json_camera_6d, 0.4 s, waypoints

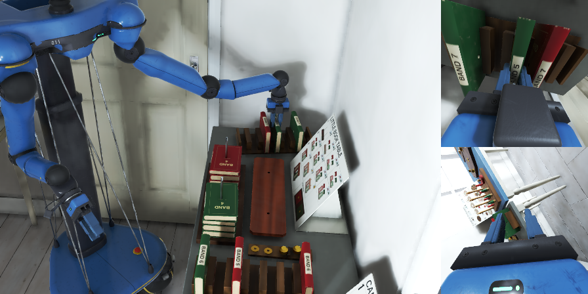R -391 272 1452, 58 80 -12, -44 44 79, 43. L 252 -107 2101, -1 82 57, -100 2 -6, 22. Base. Camera 1209, 2 -82 -57
{"right": {"position": [-0.391, 0.272, 1.452], "rotation": [-0.685, 0.404, -0.606, -0.437, 0.437, 0.786], "gripper": 0.043}, "left": {"position": [0.252, -0.107, 2.101], "rotation": [0.064, 0.566, -0.822, -0.998, 0.024, -0.061], "gripper": 0.022}, "base": [0.000, 0.000, 0.000]}

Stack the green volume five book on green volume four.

{"right": {"position": [-0.391, 0.272, 1.452], "rotation": [-0.685, 0.404, -0.606, -0.438, 0.437, 0.786], "gripper": 0.043}, "left": {"position": [0.238, -0.193, 2.033], "rotation": [0.060, 0.569, -0.820, -0.980, 0.189, 0.059], "gripper": 0.001}, "base": [0.000, 0.000, 0.000]}
